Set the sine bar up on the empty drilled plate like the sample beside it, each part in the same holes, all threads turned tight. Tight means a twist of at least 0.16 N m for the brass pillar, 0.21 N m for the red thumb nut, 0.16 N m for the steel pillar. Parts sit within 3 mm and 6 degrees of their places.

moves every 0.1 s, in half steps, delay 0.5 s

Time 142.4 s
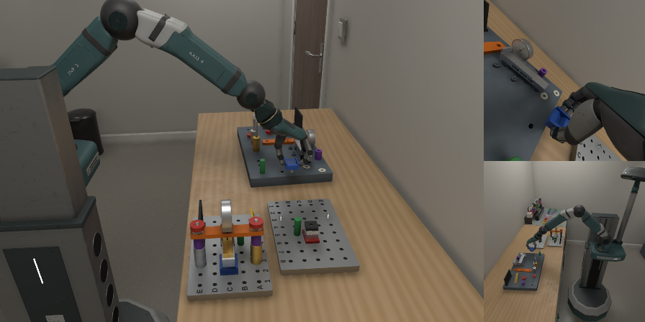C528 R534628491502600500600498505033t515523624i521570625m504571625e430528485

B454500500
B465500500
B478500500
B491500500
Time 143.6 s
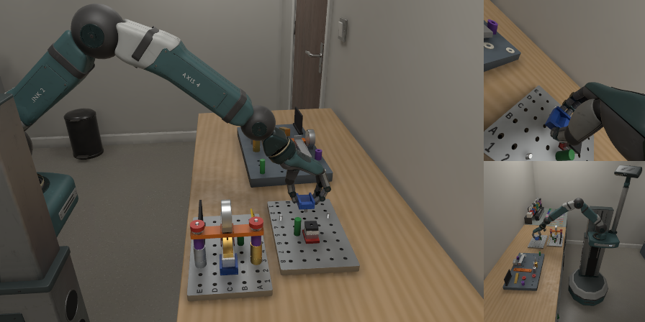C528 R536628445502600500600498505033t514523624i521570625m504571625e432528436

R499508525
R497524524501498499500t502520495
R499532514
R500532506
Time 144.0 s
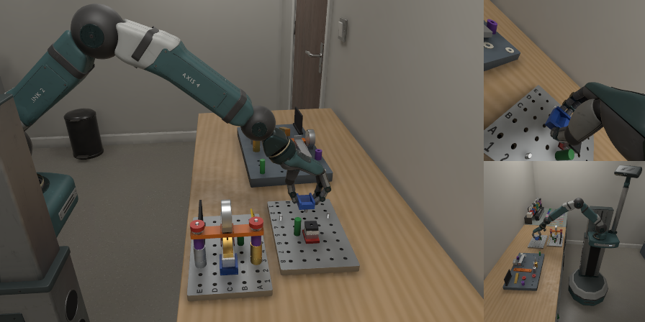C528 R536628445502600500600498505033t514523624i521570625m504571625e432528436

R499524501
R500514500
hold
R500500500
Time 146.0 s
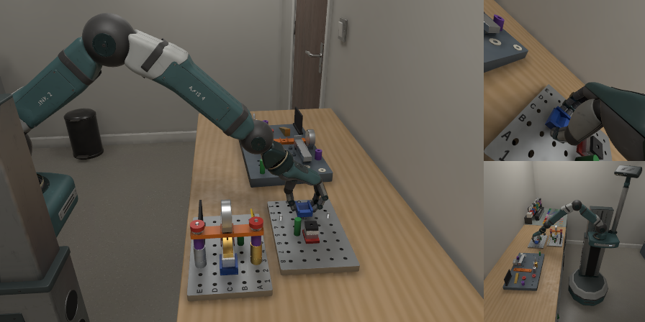C528 R536638450503600502600496504033t515523624i521570625m504571625e436533438

hold
Rt501510498i500493498m500496499
Rt500499500i500499500m500499500
Rt500498500i500502500m500502500
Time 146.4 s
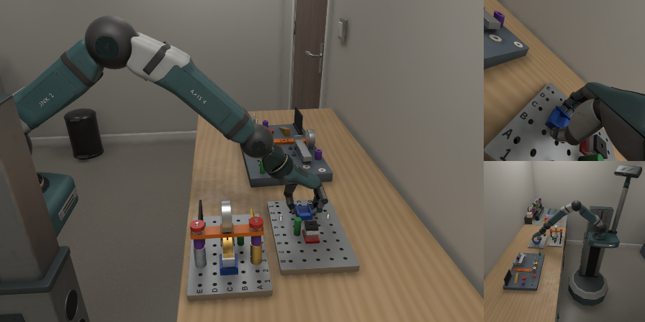C528 R536640450503600502600496504033t515523624i521570626m504571625e437534438

Rt500496500i500504500m500504500
Rt500495500i500506500m500506500
R500500500
Ri500502500m500502500
hold
R500494500t501500500
R500484500
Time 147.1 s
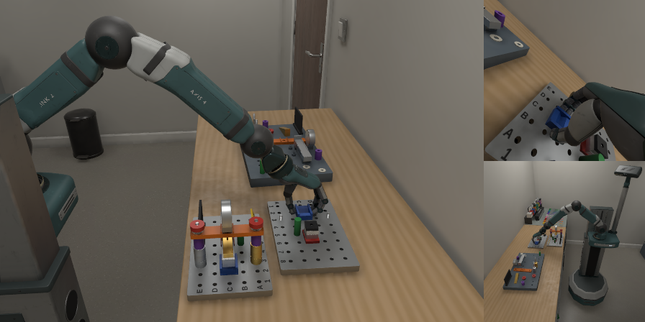C528 R536640450503600502600497504038t515520624i521573626m504573626e437534439

R500470503
R497458508500498500500
R491452529500494500500
R484452554500490500500
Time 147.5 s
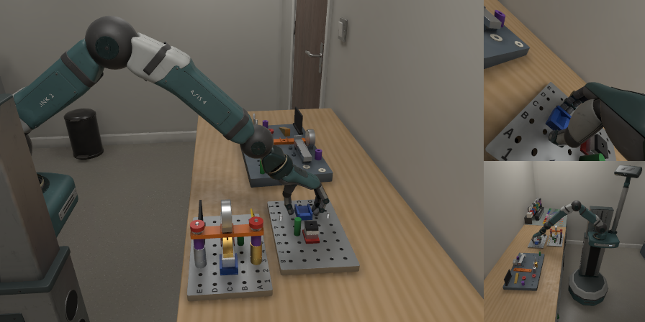C528 R536640450503600502600497504046t515516624i521577626m504578626e437534439

R477456577500486500500
R472460589500484500500
R471464593499482501500
R470466596499482501500
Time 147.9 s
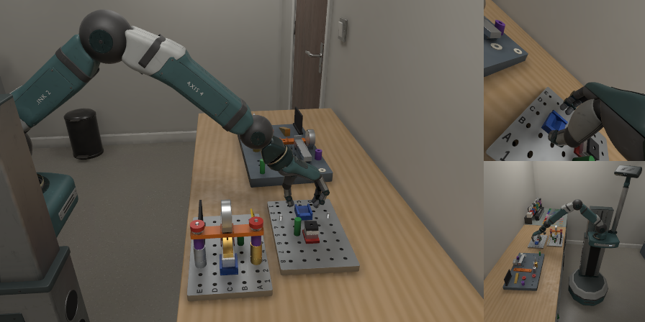C528 R536634451503600502600496505046t515517624i521577626m504578626e435531439

R470466599500482500500
R470468599500482500500
R470468599500482500500
R469468600500482500500
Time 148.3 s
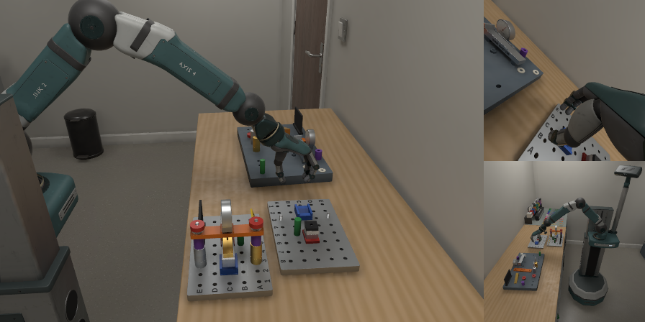C528 R531625467503600502599496516046t515517624i521577626m504578626e429526444

R469468600500482500500
R469468600500482500500
R470468599500482500500
R469468600500482500500
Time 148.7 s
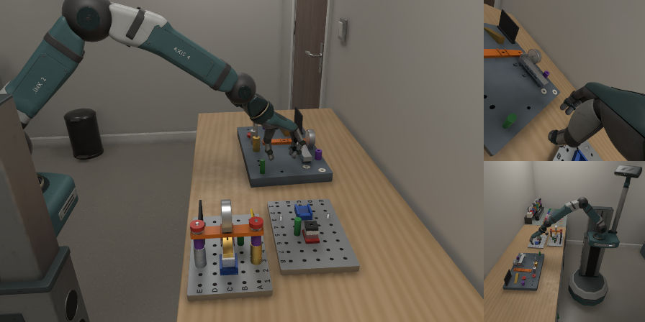C528 R525618487503600502596497529046t515517624i521577626m504578626e424523450

R467470599500482500500
R467472599500482500500
R471480593500484500500
R475492584500486500500
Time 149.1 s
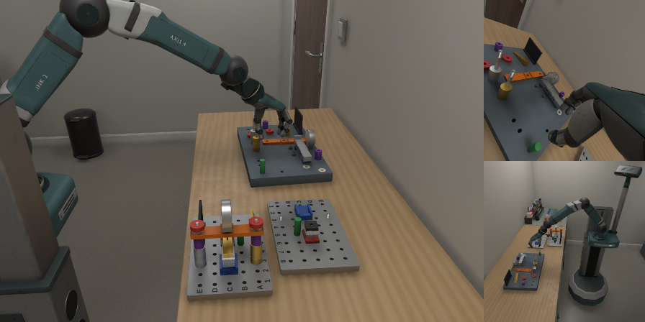C528 R519611508503600502591497542046t515517624i521577626m504578626e420522456

R481506560500490500500
R488524532
R494528514501498499500
R497520505
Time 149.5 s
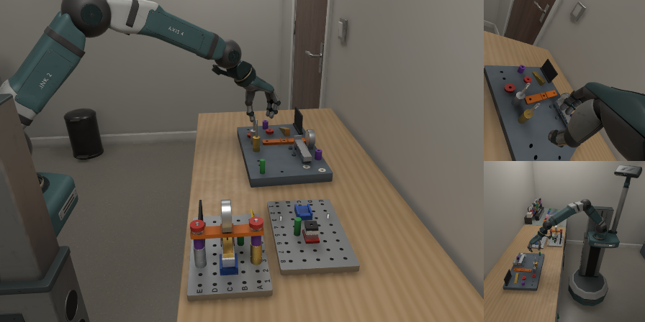C528 R512604528503600502585497553046t515517624i521577626m504578626e418523463

R499510501
hold
hold
hold
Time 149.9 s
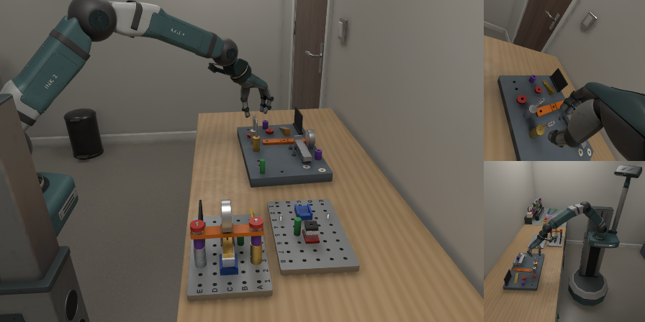C528 R509607538502600502581497558046t515517624i521577626m504578626e419526469

R500500500t500505500i500494500m501494500
hold
Rt500505500
Ri500497499m500499499
Rt500509499i500494499m500497499
Rt500502500i500498500m500498500
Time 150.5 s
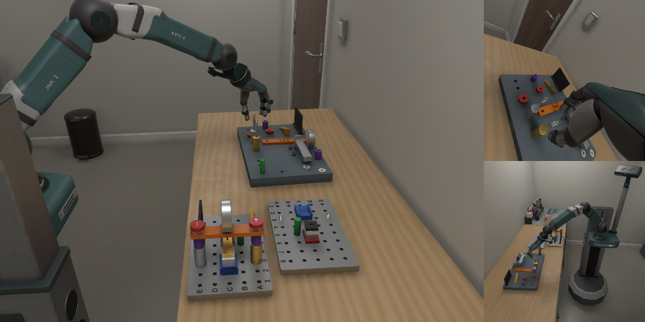C528 R509609539503600502581496558046t515517624i521577626m504578626e419527469

R500504500t500499500i500502500m500500501
R500512500m500501500
R500520500
R500522500
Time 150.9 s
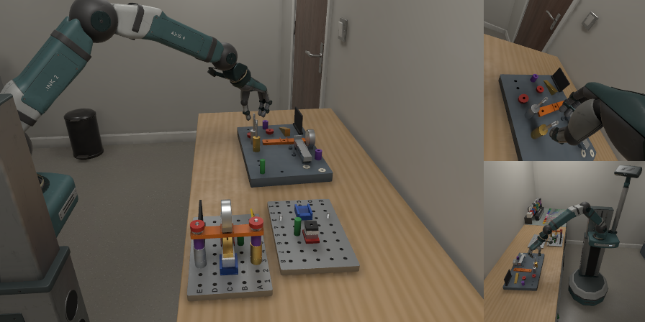C528 R509609539503600502581496558034t515522624i521571625m504572625e419527469

R500522500
R500522500
R500522500
R500522500
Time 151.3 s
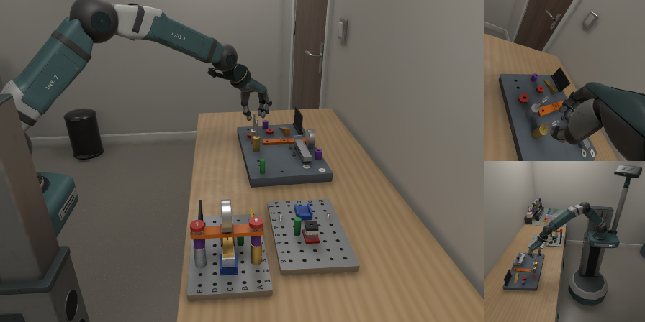C528 R509610539503600502581496558032t515524624i521570625m504571626e419527469

R500522500
R499522499
R499524499
R500522500
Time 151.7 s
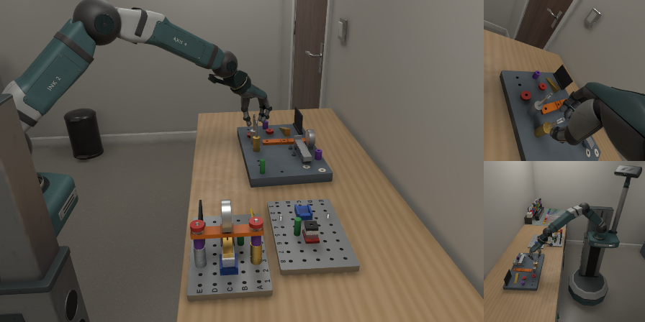C528 R509615539503600502581496558033t515523624i521571625m504571625e421528470

R501522501
R500522500
R500522500
R500522500
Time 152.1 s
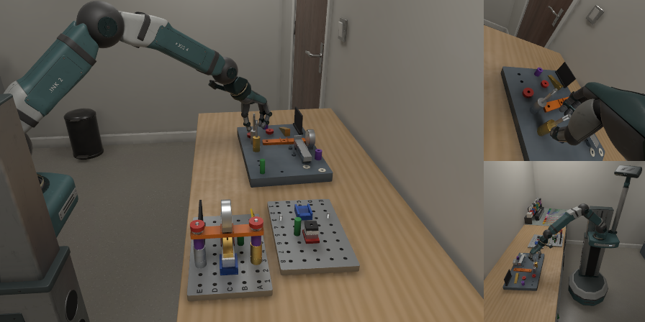C528 R509620539503600502581496558033t515523624i521571625m504571625e422530471

R500522500
R500520500
R500514500
hold
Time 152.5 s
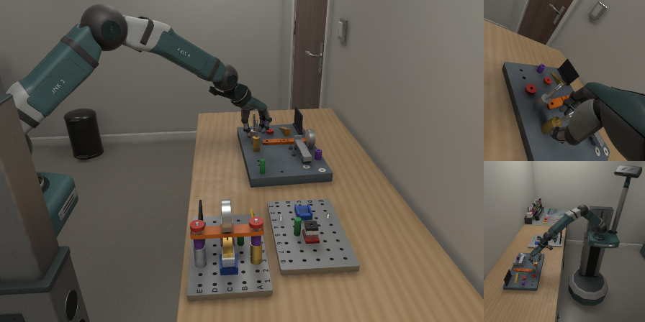C528 R509625539503600502581497558033t515523624i521571625m504571625e423532472

hold
hold
Rt500505500i500496500m500496500
hold
